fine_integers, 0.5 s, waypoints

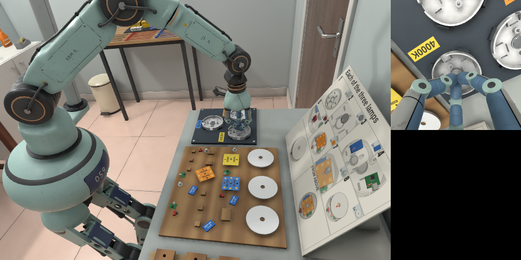R 522 207 44, -1 -1 -100, 87 49 -1, 3, tips 0 -6 147, 9 5 147, -10 6 147. Base. Camera 582 -529 617, -23 76 -61, 97 18 -14
52228,20738,4391,-15886,-27082,130,261,0,-595,14651,871,535,14706,-1003,610,14738,0,0,0

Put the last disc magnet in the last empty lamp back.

52290,20771,3951,-15989,-27021,139,0,0,580,13997,-616,-314,13738,586,-309,13737,7,31,3
